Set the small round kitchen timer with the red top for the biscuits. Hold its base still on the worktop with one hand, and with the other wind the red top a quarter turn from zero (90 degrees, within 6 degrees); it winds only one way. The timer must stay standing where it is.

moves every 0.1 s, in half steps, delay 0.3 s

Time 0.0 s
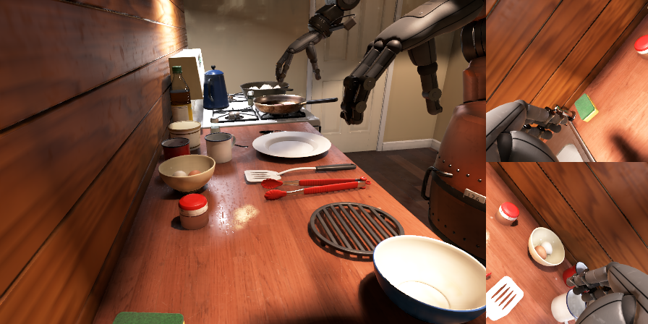C523 R535528455499600500400499491080t513490603i518589604m503590605r489590602e622438467 L540522333500600499600500509081t513510603i518411604m503411605r489410602e634443339

hold
R500502500 L500502500
R500512500e500512500 L500512500e500512500
R500526500e500528500 L500526500e500528500
R500536500e503538501 L501536502e502538499
R500544500e497542499 L500544500e500542500
R501550502e495544498 L502550499e496542500
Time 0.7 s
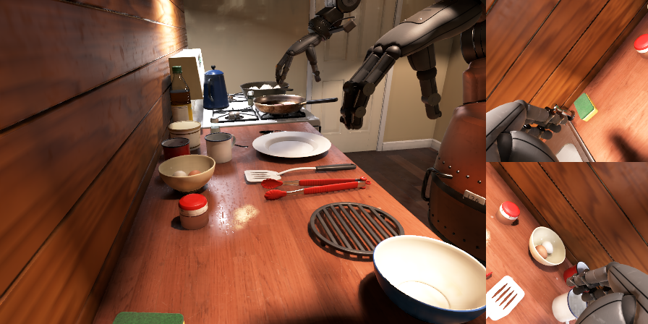C523 R535530455499600500400499491080t513490603i518589604m503590605r489590602e622439467 L540524333500600499600500509081t513510603i518411604m503411605r489410602e634444339

R501546502e497542499 L500546500e498540501
R502540499e500540500 L500540500e500540500
R502538499e500540500 L501538502e500540500
R502540499e500540500 L503540501e500540500
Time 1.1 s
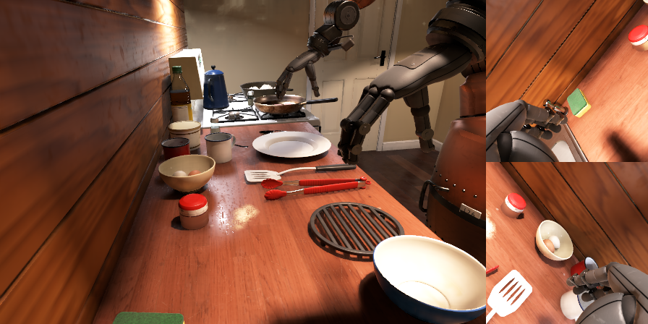C523 R535541456500600500400500491080t513490603i518589604m503590605r489590602e621448467 L540535333501600499600500509081t513510603i518411604m503411605r489410602e633453339

R500540500e500540500 L500540500e500540500
R500540500e500540500 L500540500e500540500
R500538500e500540500 L500538500e500540500
R500538500e502540499 L502536499e502540499
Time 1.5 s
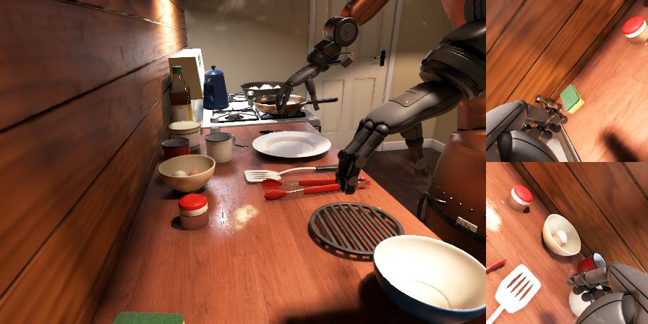C523 R536550455499600500400499491080t513490603i518589604m503590605r489590602e621457467 L540544333500600499600500509081t513510603i518411604m503411605r489410602e633462339

R500538500e503540501 L502536499e502540499
R502538499e501540502 L500540500e500540500
R501538502e500540500 L500540500e500540500
R501536502e502538499 L501536502e501538502
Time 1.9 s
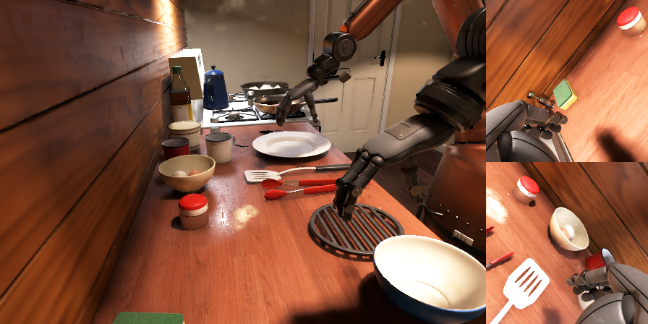C523 R535559455500600500400500491080t513490603i518589604m503590605r489590602e621466467 L540553333501600499600500509081t513510603i518411604m503411605r489410602e633471339

R500528500e505536502 L501526502e505536502
R500514500e506524503 L500514500e504524500
hold
hold
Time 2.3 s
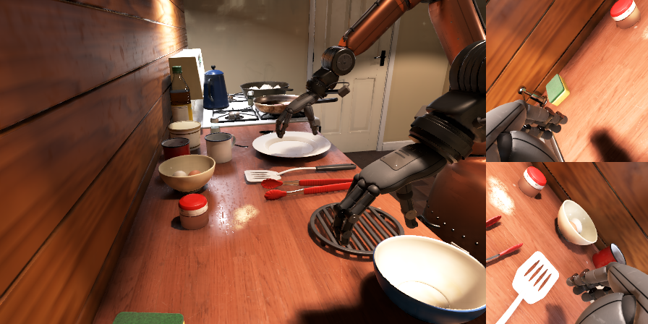C523 R536567456500600500400500491080t513490603i518589604m503590605r489590602e621475467 L540561333501600499600499509081t513510603i518411604m503411605r489410602e633480339

hold
hold
hold
hold
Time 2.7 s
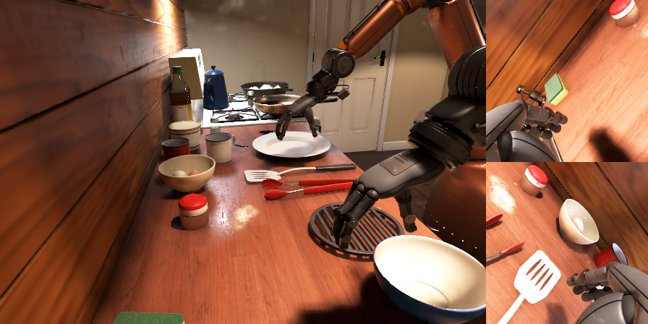C523 R535568455499600500400499490080t513490603i518589604m503590605r489590602e622478468 L540562333500600499600500509081t513510603i518411604m503411605r489410602e634483339

Lr500506501
Li501500500m501500500r500528499
Li502500500r501552479
Lm502500500r502547457
Lr500526460
Lr501505477
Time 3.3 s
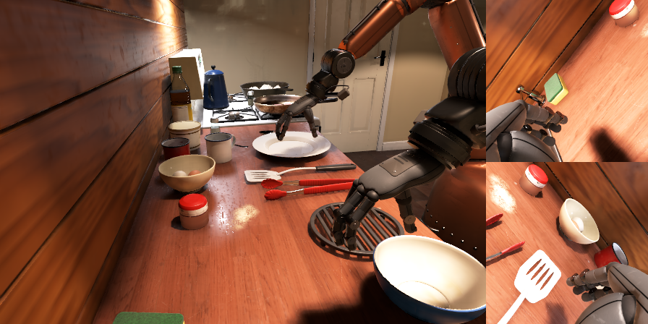C523 R535568456500600500400500491080t513490603i518589604m503590605r489590602e622478467 L540562333500600499600500509081t513510603i518411604m504411605r490429603e634483339

Lr501501493
Lr501500496
Lr500499497
Rr500495501
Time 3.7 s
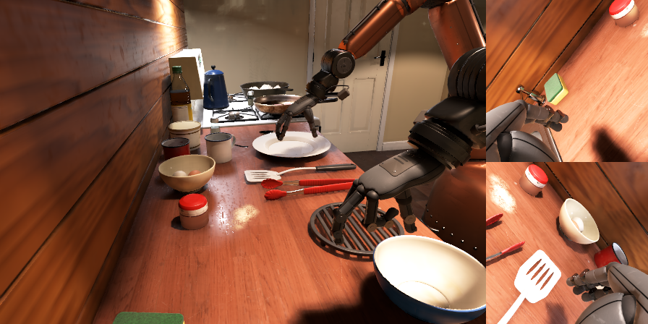C523 R535568456500600500400500491080t513490603i518589604m503590605r489590602e622478467 L540562333500600499600500509081t513511603i520411604m505411605r491467559e634483339

Ri501500500m501500500r500472498
Ri502500500m502500500r501448478
Rr502454460
Rr501476459
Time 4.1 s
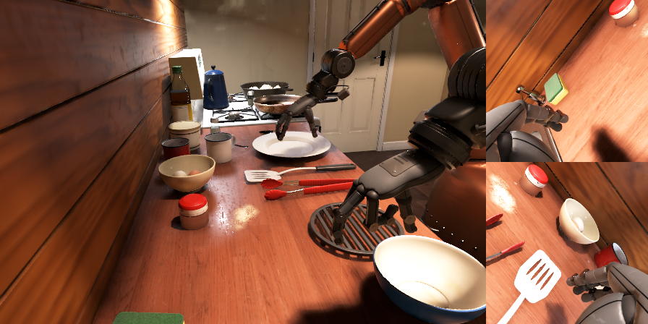C523 R535568456500600500400500491080t513490603i518589604m503590605r489586603e622478467 L540562333500600499600500509081t513511603i520411604m505411605r492466556e634483339

Rr501494477
Rr501499493
Rr500500496
R494498494497502499500t500505501i500494501m500495500 L494498506503502501500t500497501i500504501m500501500
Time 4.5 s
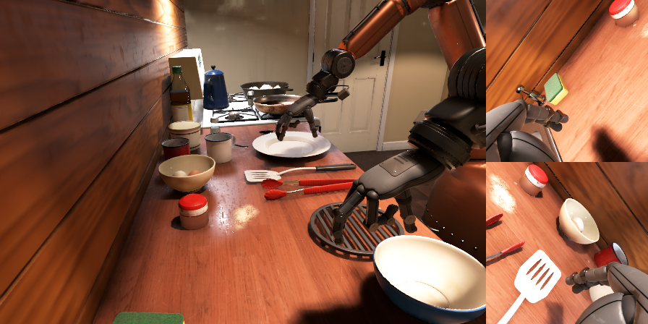C523 R535568456500600500400499491080t513490603i520589604m505590605r491534562e622478467 L540562333500600499600500509081t513511603i520411604m505411605r491466556e634483339

R481494486491504500500 L480498513511504503500t500487503i500509503m500507501r500500498
R464492476483506502500t500505501m500495500 L466500521519504506500t500496501i500504501m500502500r500500499
R452490467479510503500t500505501i500498500m500499500r500500499 L454502532524506507500t500501500i500499500m500502500
R447488461477510504500t500510502i500496501m500497501r500500498 L446500539527506508500t500504499r500500501
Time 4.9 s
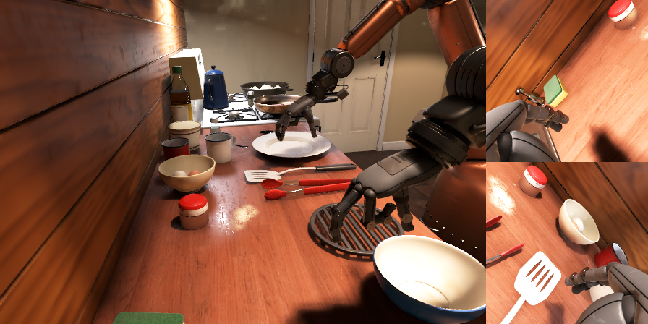C523 R534568454500600498400500492080t513492604i520585605m505587605r491534556e622478467 L539562335500600501600500508081t513509604i520414605m505411605r491466556e633483339

R443490458475510505500t500501500i501500500m500498500r500499500 L443502538529504507500
R444492460472512504500i500501500 L443504538530502509500
R444494460474512503500t500496499r500500501 L443508538530500509500
R444496460475512505500 L443510538531498506500
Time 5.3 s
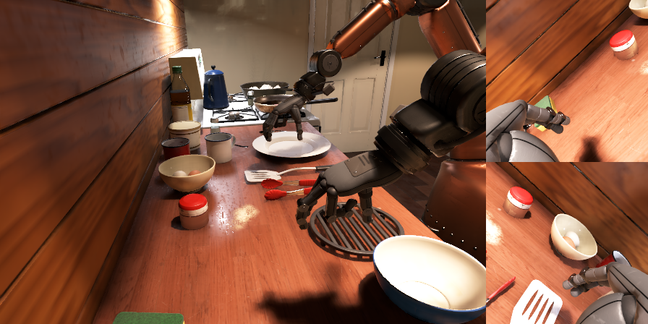C523 R524565446497598482400497499069t513500606i520581606m505583606r491534555e616481469 L528562342495598520600504505080t513507604i520414605m505414605r492466555e628489334

R446500459475510505500 L445512537530498504500
R446500459474510503500 L444514540531496506500
R444502460474512503500 L444516540529492507500
R446504459473512505500 L446516539529490507500
